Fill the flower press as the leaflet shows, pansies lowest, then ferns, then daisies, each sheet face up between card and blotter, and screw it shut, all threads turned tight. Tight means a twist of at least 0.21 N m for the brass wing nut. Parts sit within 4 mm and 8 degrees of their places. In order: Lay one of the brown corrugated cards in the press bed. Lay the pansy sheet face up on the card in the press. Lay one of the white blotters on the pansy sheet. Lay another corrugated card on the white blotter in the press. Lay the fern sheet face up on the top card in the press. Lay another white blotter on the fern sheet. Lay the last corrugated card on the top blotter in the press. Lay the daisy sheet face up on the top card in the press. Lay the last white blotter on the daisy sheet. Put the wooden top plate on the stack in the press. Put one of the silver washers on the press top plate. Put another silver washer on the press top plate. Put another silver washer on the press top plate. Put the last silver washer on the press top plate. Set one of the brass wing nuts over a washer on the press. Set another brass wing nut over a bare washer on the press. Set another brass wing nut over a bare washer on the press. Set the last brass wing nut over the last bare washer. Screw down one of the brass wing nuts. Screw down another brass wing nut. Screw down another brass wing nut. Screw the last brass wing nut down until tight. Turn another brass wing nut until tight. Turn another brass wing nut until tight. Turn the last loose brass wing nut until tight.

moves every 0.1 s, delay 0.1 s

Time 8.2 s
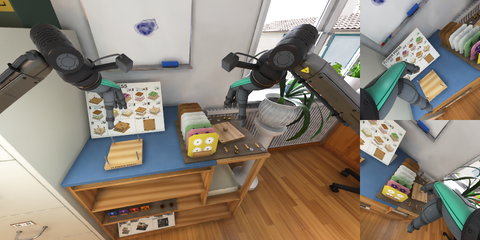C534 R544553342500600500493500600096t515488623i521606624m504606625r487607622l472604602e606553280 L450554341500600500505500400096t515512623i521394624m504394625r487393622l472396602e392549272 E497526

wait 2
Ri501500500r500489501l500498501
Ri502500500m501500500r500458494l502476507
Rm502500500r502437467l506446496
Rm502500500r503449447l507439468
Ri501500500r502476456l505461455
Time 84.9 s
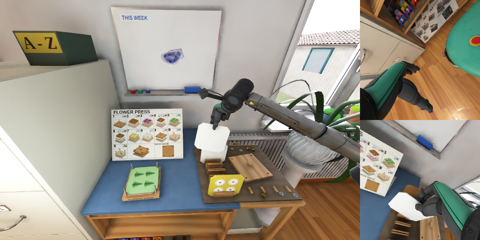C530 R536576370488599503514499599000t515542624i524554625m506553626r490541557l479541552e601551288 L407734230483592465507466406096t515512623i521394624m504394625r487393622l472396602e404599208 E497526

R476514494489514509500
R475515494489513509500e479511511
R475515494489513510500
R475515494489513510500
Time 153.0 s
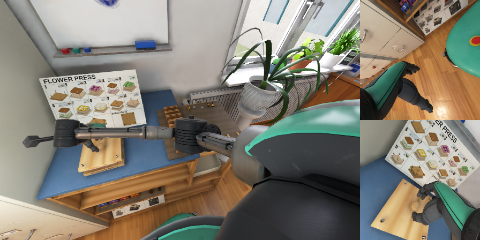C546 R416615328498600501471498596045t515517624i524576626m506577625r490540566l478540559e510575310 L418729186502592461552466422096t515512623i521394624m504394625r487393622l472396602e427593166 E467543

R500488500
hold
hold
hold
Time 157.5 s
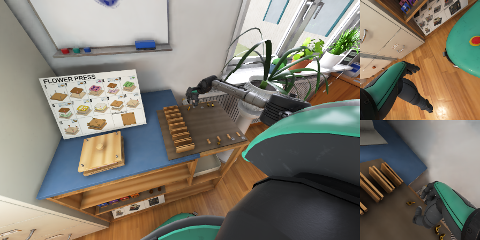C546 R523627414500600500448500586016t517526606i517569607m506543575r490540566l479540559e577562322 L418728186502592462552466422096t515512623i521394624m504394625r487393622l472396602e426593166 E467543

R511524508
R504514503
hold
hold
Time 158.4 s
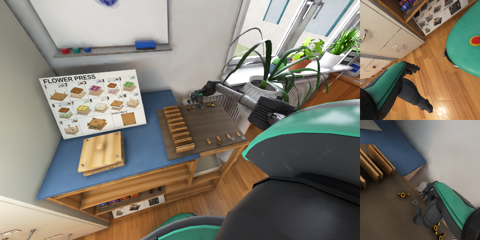C546 R529634419500600500447500585016t517526606i517569607m506543575r490540566l479540559e571565323 L418729186502592461552466422096t515512623i521394624m504394625r487393622l472396602e427593166 E467543

R497505501
R497505502
R497505501
R497505501
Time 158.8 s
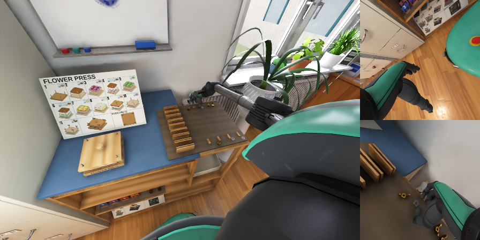C546 R528636420500600500447500585016t517526606i517569607m506543575r490540566l479540559e568566324 L418729186502592461552466422096t515512623i521394624m504394625r487393622l472396602e427593166 E467543

R499506501
R499506501
R499505500
R500505500
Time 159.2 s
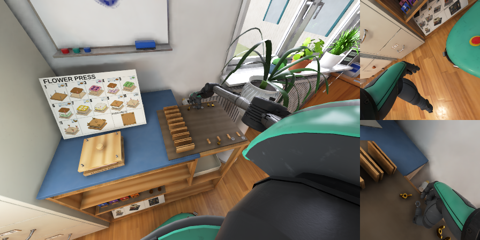C546 R527639420500600500447500585016t517526606i517569607m506543575r490540566l479540559e566567324 L418729186502592461552466422096t515512623i521394624m504394625r487393622l472396602e427593166 E467543

R501505500
R500505500
R500505500
R500500500
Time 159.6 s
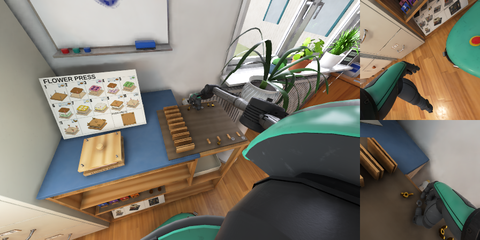C546 R528641420500600500447500585016t517526606i517569607m506543575r490540566l479540559e564567324 L418729186502592461552466422096t515512623i521394624m504394625r487393622l472396602e427593166 E467543

R500499499i500500501
Ri500500501
hold
hold
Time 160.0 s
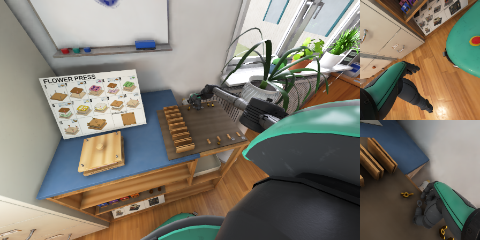C546 R528641420500600500447500585016t517526606i517569608m506543575r490540566l479540559e565567324 L418729186502592462552466422096t515512623i521394624m504394625r487393622l472396602e427593167 E467543

hold
Rt500501500i500499500
R499500500t501505500i501495500
R498500500
Ri500495500
Ri500495500
Ri500495500
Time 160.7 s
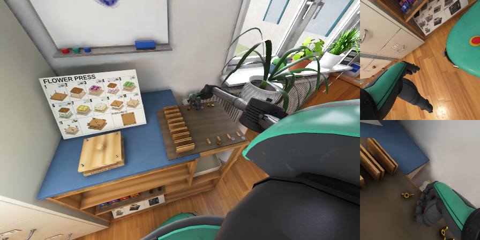C546 R527641420500600500447500585009t518530606i518564608m506543575r490540566l479540559e564567324 L418729186502592461552466422096t515512623i521394624m504394625r487393622l472396602e427593166 E467543

Rt500502500i501495500
Rt500503500i501495500
Rt500504500i501495500
Rt500500499i500499499m500500499r500500499
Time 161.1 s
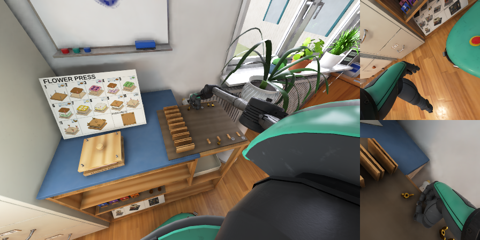C546 R527641420500600500447500585005t518532606i518559608m506543575r490540566l479540559e564567324 L418729186502592461552466422096t515512623i521394624m504394625r487393622l472396602e427593166 E467543

Rt500502498i500497498m500500497r500500498l500500499
Rt500503498i500496497r500500497l500500497
R500497500t500504498m500500497r500500497
R500494500m500500497r500500497
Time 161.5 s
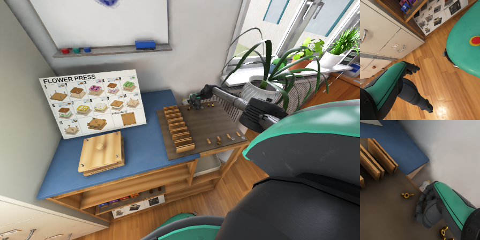C546 R527640420500600500447500585005t518532606i518559608m506544572r490540565l479540558e564567324 L418729186502592461552466422096t515512623i521394624m504394625r487393622l472396602e427593166 E467543

R499484500m500500497r500500497l500501498
R497473499i501495498m500500497r500500497l501501498
R486468491500497500500
R471472480500493500500m500500497r500501497l500501498
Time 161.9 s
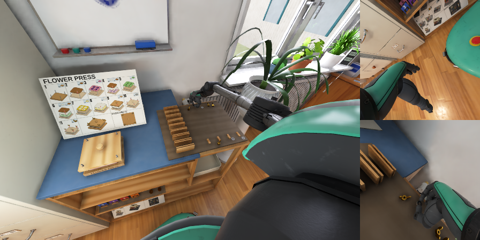C546 R527635420500600500447500585004t518532606i518560608m506544569r490540561l479540555e568565324 L418728186502592461552466422096t515512623i521394624m504394625r487393622l472396602e427593166 E467543

R459480472500490500500
R453488469500489500500
R451492468499488500500m500501498r500501499l500500499
R451493468499488500500
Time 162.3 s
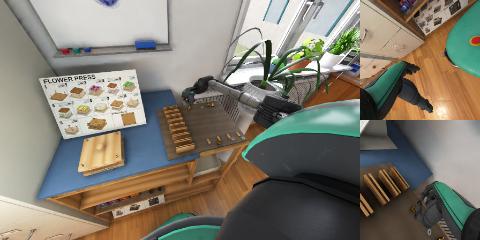C546 R512626410500600501437500578004t518533606i518560608m506544566r490541558l478541553e574563322 L418729186502592462552466422096t515512623i521394624m504394625r487393622l472396602e427593167 E467543

R451492467499489501500e494500503
R451493467499489501500
R452492467500489500500
R451493467500489500500
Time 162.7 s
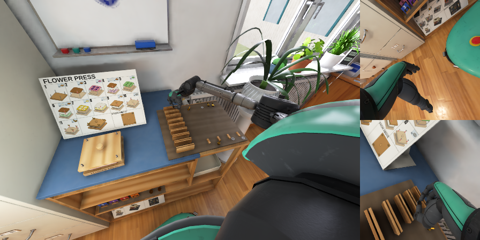C546 R492623397500600500426500567005t518533606i518560608m506545564r490542558l478541552e572564323 L418728186502592462552466422096t515512623i521394624m504394625r487393622l472396602e426593166 E467543

R451493467499488501500
R451493467499488500500
R452493468499489500500
R451492468500489500500
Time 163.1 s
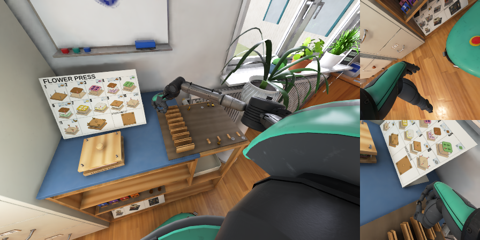C546 R473620383500600500416500554005t518533606i518560608m506545564r490542558l478541552e564567324 L418728186502592461552466422096t515512623i521394624m504394625r487393622l472396602e426593166 E467543

R451492467500489501500e472502504
R451493466500488501500
R452493467500489500500
R452493467500489500500
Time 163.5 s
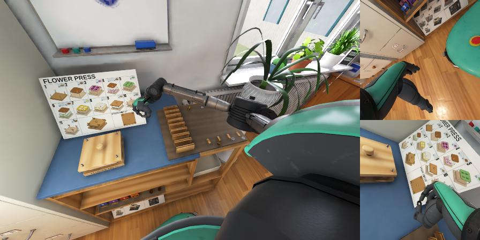C546 R453617370500600500408500540005t518533606i518560608m506545564r490542558l478541552e552568326 L418728186502592461552466422096t515512623i521394624m504394625r487393622l472396602e426593166 E467543

R452493467500489500500
R452495467500489500500
R461506474500491501500
R475519483500494501500
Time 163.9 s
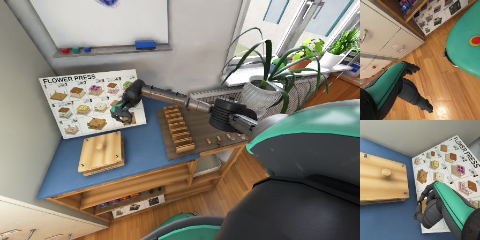C546 R433614356501600500403501525005t518533606i518560608m506545564r490542558l478541552e537569325 L418728186502592461552466422096t515512623i521394624m504394625r487393622l472396602e426593166 E467543

R489520492
R497510497500499500500
hold
hold
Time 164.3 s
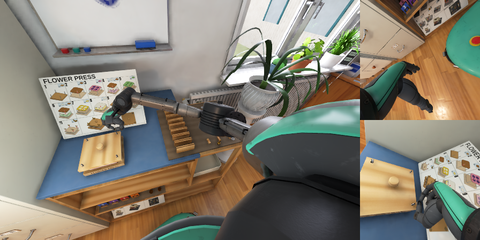C546 R426620351500600500402500519005t518533606i518560608m506545564r490542558l478541552e531571323 L418728186502592461552466422096t515512623i521394624m504394625r487393622l472396602e427593166 E467543

R500500500
hold
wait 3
R500500497
R499501495
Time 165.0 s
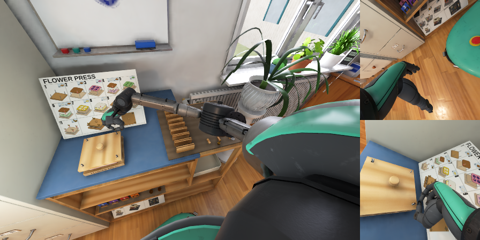C546 R426620351500600500402500519005t518533606i518560608m506545564r490542558l478541552e531571323 L418728186502592461552466422096t515512623i521394624m504394625r487393622l472396602e426593166 E467543

R499502495
R499503496
R500504497
R500505499
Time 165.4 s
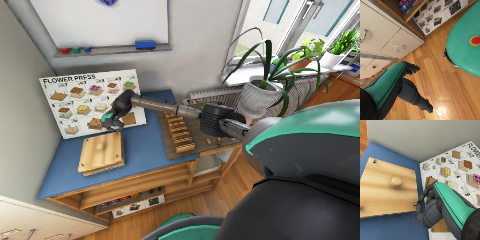C546 R426622349500600500402500519005t518533606i518560608m506545564r490542558l478541552e531571322 L418728186502592461552466422096t515512623i521394624m504394625r487393622l472396602e427593166 E467543

R500505500
R500506500t499502499i501494497r499501499
R500506500
R500505500
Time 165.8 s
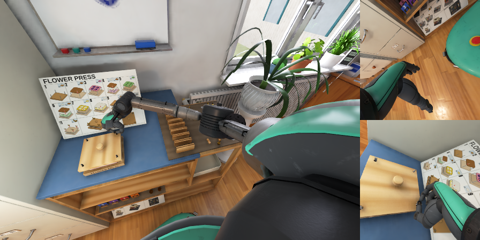C546 R426624349500600500402500519005t518532607i518560608m506545564r490542557l478541552e531572322 L418728186502592461552466422096t515512623i521394624m504394625r487393622l472396602e427593166 E467543

R500506500
R500506499
R500506499
R500505499e500498501
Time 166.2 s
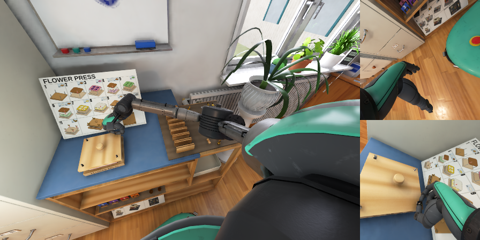C546 R426626349500600500402500519005t517532607i518559608m506545564r490542557l478541552e530573321 L418728186502592461552466422096t515512623i521394624m504394625r487393622l472396602e427593166 E467543

R500505500
R501506500
hold
R500500500
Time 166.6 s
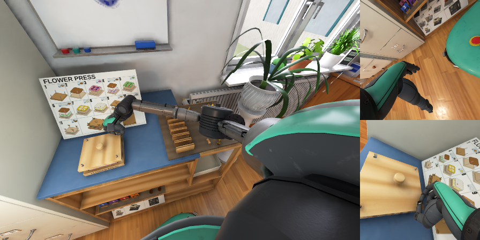C546 R425627350499600500402499519005t517532607i518559608m506545564r490542557l478541552e530573322 L418728186502592462552466422096t515512623i521394624m504394625r487393622l472396602e426593167 E467543

hold
R500500500
hold
hold
hold
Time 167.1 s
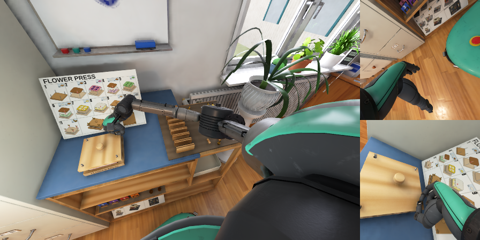C546 R426627349500600500402500519005t517532607i518559608m506545564r490542557l478541552e530572322 L418728186502592462552466422096t515512623i521394624m504394625r487393622l472396602e426593166 E467543

Ri500497499
R501500499t500501500i500499500
Rt500499500i500501500
Rt500498500i500502500
R500500500t500497500i500503500
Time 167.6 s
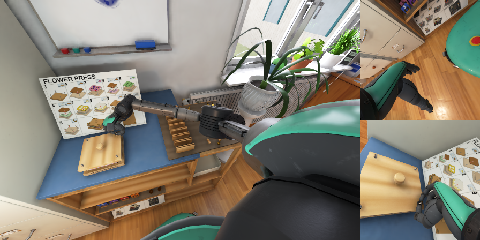C546 R426627349500600500402500519005t517532607i518560608m506545564r490542557l478541552e530572321 L418728186502592461552466422096t515512623i521394624m504394625r487393622l472396602e427593166 E467543

Rt500497500i500503500
Rt500494501i499509500m500499502r500500502l500500502
Rt500496500i499509500m500499505r500498503l500499504
Rt500497499i499506500m500500506r501497504
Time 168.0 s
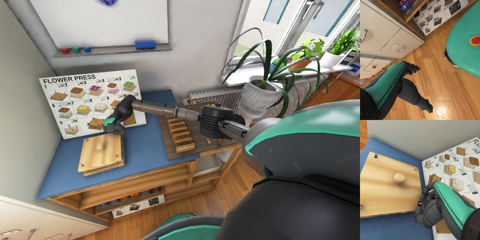C546 R426627349500600500402500519011t517528607i518564608m506544565r490542558l478541553e530572322 L418728186502592461552466422096t515512623i521394624m504394625r487393622l472396602e427593166 E467543

Ri499501500m500500506r501498504l501498504
R500497500m500500505r500499503
R500491500i500499500l501499503
R502482501m500500502r500500502
